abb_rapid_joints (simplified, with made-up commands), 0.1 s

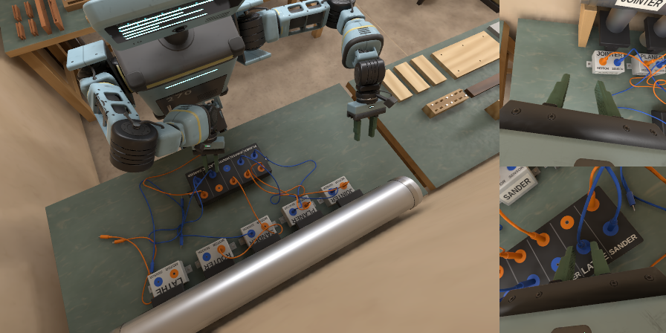R joints 134 -4 -122 131 -112 86 -20, 354 -52 74, 55 -23 -80, -39 -92 -1, 27. L joints 145 87 -116 111 83 -56 17, 525 463 199, 61 -11 -79, -18 -98 0, 44. Torso joints 422. Base. Camera 725 -94 935, -34 19 -92, 45 89 2
T_ROB_R: MoveAbsJ [134.4,-3.6,-122.1,131.1,-112.1,86.4,-19.9], v10, fine, tool0;
T_ROB_R: g_MoveTo 26.6;
T_ROB_L: MoveAbsJ [144.9,86.6,-116.3,110.8,82.6,-55.9,16.6], v10, fine, tool0;
T_ROB_L: g_MoveTo 44.1;
Set_torso [422.3];
Set_base [0.0,0.0,0.0];

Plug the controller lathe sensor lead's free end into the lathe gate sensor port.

T_ROB_R: MoveAbsJ [137.5,-2.6,-117.2,133.1,-107.0,87.9,-21.2], v200, fine, tool0;
T_ROB_R: g_MoveTo 29.6;
